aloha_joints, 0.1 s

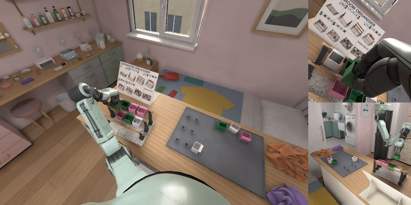R joints -59 36 101 -41 -111 42, 498 456 278, 9 -1 -100, 99 -13 9, 0, tips 20 47 148, 31 64 150, 9 64 149, -14 52 68. Torso joints 714. Base. Camera 104 28 845, 64 24 -73, 35 -94 0
[-1.030, 0.631, 1.760, -0.721, -1.939, 0.733, 0.00, 0.020, 0.047, 0.148, 0.031, 0.064, 0.150, 0.009, 0.064, 0.149, -0.014, 0.052, 0.068, 0.714, 0.000, 0.000, 0.000]

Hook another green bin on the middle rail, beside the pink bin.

[-1.072, 0.635, 1.633, -0.708, -1.865, 0.846, 0.00, 0.021, 0.059, 0.144, 0.030, 0.059, 0.148, 0.008, 0.058, 0.146, -0.014, 0.052, 0.068, 0.714, 0.000, 0.000, 0.000]
